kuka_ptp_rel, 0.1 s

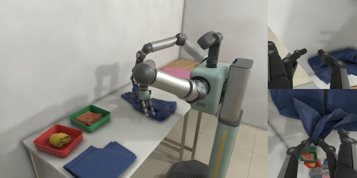R joints 126 6 -121 81 -51 38 -4, 600 43 189, 8 24 -97, -100 5 -7, 0, tips 0 -8 146, 23 78 145, 0 8 148, -23 89 140. L joints 140 56 -125 137 -77 24 -45, 379 266 135, 0 0 -100, 86 -51 0, 31, tips 0 25 145, 23 -101 130, 0 -24 146, -23 -103 129. Torso joints 618. Base. Camera -180 1178 764, 52 -75 -41, -82 -57 0

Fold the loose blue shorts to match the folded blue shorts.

R: PTP_REL {A1 -1.00, A2 -0.94, A3 0.47, A4 -1.53, A5 0.55, A6 -0.18, A7 0.46}
L: GRIP(30.7)
